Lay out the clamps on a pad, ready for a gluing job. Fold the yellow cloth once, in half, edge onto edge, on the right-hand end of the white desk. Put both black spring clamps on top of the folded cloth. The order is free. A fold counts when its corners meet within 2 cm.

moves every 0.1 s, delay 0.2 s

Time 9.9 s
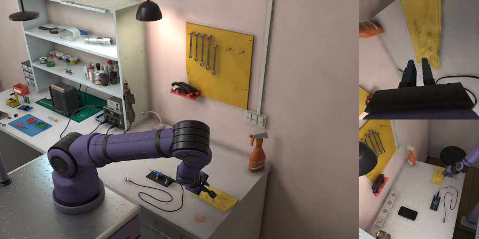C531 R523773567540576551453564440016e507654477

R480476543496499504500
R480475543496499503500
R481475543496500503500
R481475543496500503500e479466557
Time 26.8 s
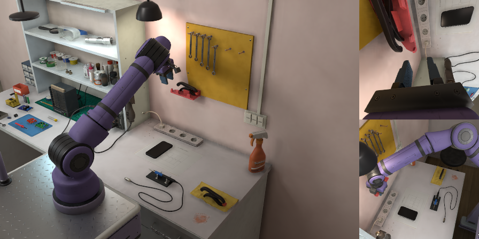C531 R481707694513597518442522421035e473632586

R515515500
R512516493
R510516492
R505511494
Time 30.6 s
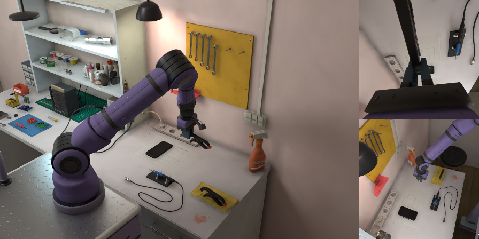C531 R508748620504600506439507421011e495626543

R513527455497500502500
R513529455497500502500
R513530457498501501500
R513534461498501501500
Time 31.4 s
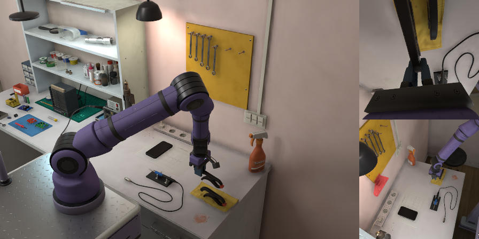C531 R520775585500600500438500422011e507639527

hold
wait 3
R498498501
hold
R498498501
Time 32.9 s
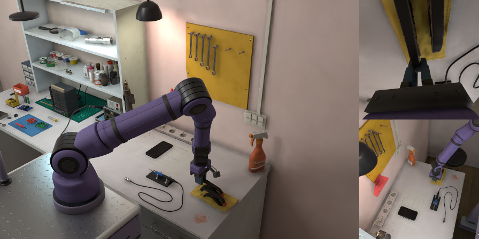C531 R521785585500600500438500422011e510646531

hold
hold
R499499500500499500512
hold
R499500500500500500500
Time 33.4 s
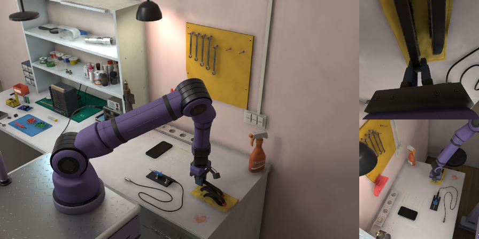C531 R520786584500600500438500422011e510647532

hold
hold
R499498500
hold
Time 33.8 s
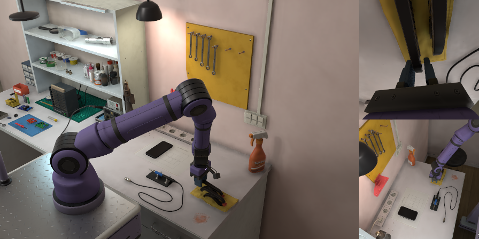C531 R520786585500600500438500421023e510647532

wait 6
R493486504500500500540
R487474510500500500540
R484467513500500500540
R483466513500500500540
R482462514500500500523
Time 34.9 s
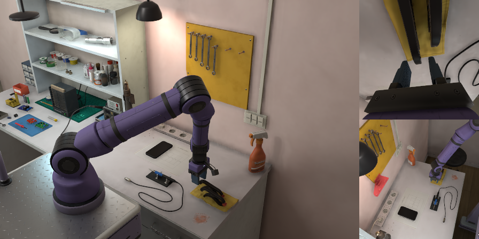C531 R519783586500600500438500421042e508643532

R481460515
R480458516
R481460515
R486474510
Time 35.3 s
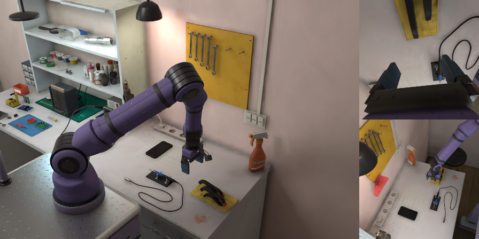C531 R510765592500600500438500421094e501631532

R493488505
R498496501
R499498500
hold
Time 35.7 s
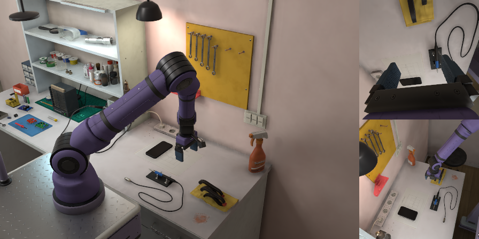C531 R505754597500600500438500421094e496623532

hold
hold
hold
hold
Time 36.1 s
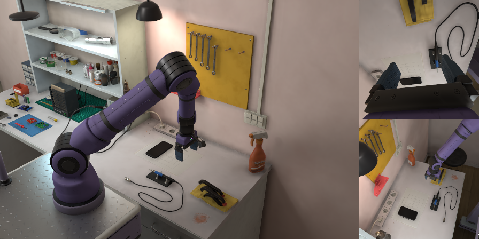C531 R505754597500600500438500421094e496623531

hold
hold
hold
hold
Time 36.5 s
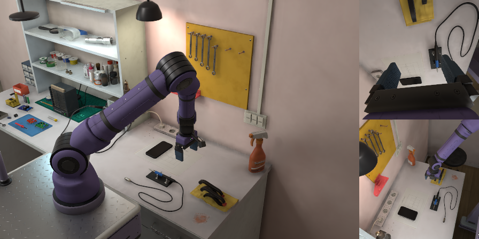C531 R505754597500600500438500421094e496623531

done
